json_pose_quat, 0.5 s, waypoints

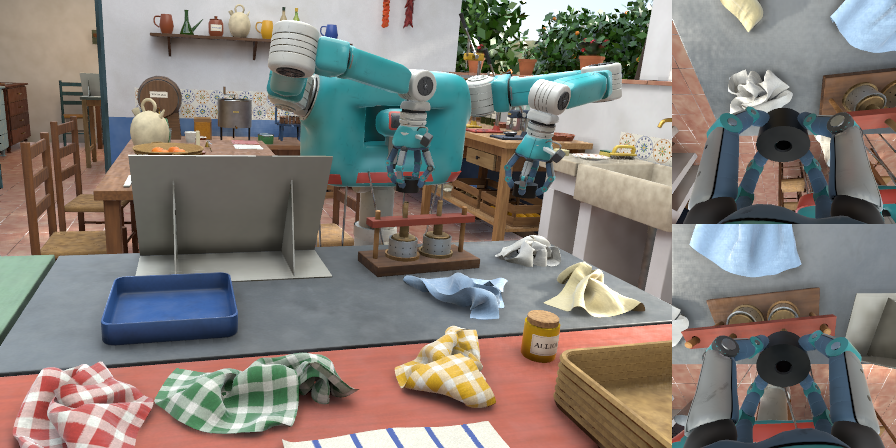R 317 -62 207, -1 0 -100, -76 -65 1, 46, tips 0 -30 122, 30 0 122, 0 30 123, -30 0 123. L 371 220 197, -17 -1 -98, 64 -76 -11, 47, tips 0 29 123, 30 0 123, 0 -31 122, -31 0 123. Base. Camera 1489 -644 452, -91 32 -26, 32 95 4
{"right": {"position": [0.317, -0.062, 0.207], "rotation": [0.002, 0.908, -0.420, -0.003], "gripper": 0.046, "thumb": [0.000, -0.030, 0.122], "index": [0.030, 0.000, 0.122], "middle": [0.000, 0.030, 0.123], "ring": [-0.030, 0.000, 0.123]}, "left": {"position": [0.371, 0.220, 0.197], "rotation": [0.026, -0.935, -0.344, 0.084], "gripper": 0.047, "thumb": [0.000, 0.029, 0.123], "index": [0.030, 0.000, 0.123], "middle": [0.000, -0.031, 0.122], "ring": [-0.031, 0.000, 0.123]}, "base": [0.000, 0.000, 0.000]}

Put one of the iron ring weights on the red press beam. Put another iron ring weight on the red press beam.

{"right": {"position": [0.317, -0.062, 0.189], "rotation": [0.003, 0.908, -0.419, -0.001], "gripper": 0.032, "thumb": [0.000, -0.004, 0.110], "index": [-0.006, -0.002, 0.101], "middle": [-0.001, -0.006, 0.102], "ring": [0.007, -0.002, 0.103]}, "left": {"position": [0.372, 0.220, 0.198], "gripper": 0.032, "thumb": [0.000, 0.003, 0.109], "index": [-0.006, -0.002, 0.102], "middle": [0.000, 0.006, 0.102], "ring": [0.006, -0.002, 0.102]}}
